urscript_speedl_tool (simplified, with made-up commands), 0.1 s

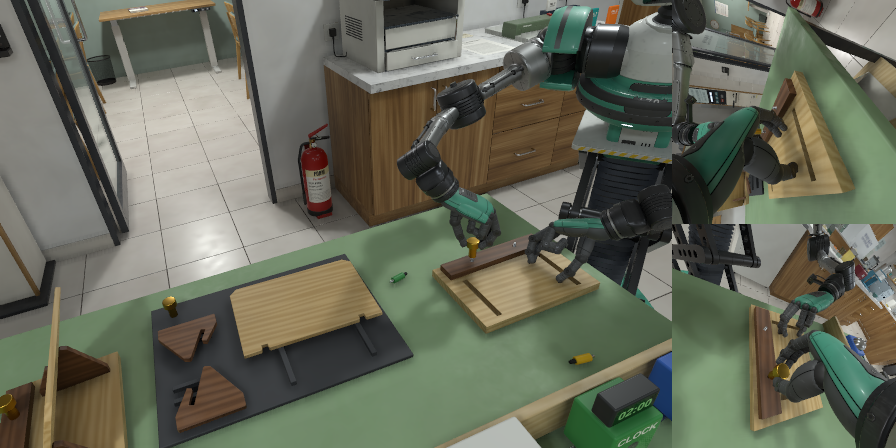R 236 580 779, 4 100 -3, 99 -4 -14, 19, tips 15 31 124, 23 65 125, 6 65 125, -10 43 56, -22 42 51. L 385 630 737, -52 81 -26, 52 6 -85, 52, tips 14 -17 124, 22 -87 125, 7 -82 125, -10 -40 62, -21 -39 56. Base. Camera 665, -4 55 83, 100 8 0

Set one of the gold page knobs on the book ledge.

right: speedl(in_tool([0.001, 0.000, 0.009, 0.00, 0.00, 0.00]), a=5)
right: rq_move(243)
right: set_thumb([0.000, 0.000, 0.000])
right: set_index([0.000, 0.000, 0.000])
right: set_middle([0.000, 0.000, 0.000])
right: set_ring([0.000, 0.000, 0.000])
right: set_little([0.000, 0.000, 0.000])
left: speedl(in_tool([0.000, 0.000, 0.000, 0.00, 0.00, 0.00]), a=5)
left: rq_move(91)
left: set_thumb([0.009, 0.018, 0.001])
left: set_index([0.000, -0.010, 0.000])
left: set_middle([0.000, 0.000, 0.000])
left: set_ring([0.001, 0.001, -0.015])
left: set_little([0.000, 0.000, 0.000])
set_base([0.000, 0.000, 0.00])
